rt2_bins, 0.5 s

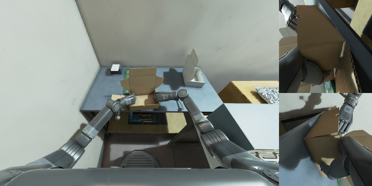R 536 -146 28, 58 29 -77, -24 95 17, 4, tips 16 40 121, 21 59 124, 5 59 124, -13 60 121, -28 62 109. L 536 72 28, 80 4 -60, -5 100 0, 0, tips 17 -45 121, 20 -57 125, 4 -56 124, -12 -54 122, -28 -54 108. Base. Head 0 50. Camera 64 0 664, 64 0 -76, 0 -100 0

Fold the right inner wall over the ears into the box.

0 128 128 131 125 129 126 255 131 132 125 128 129 128 128 130 129 128 129 129 128 128 128 128 128 128 128 128 128 254 128 128 128 128 128 128 128 128 128 128 128 128 128 128 128 128 128 128 128 128
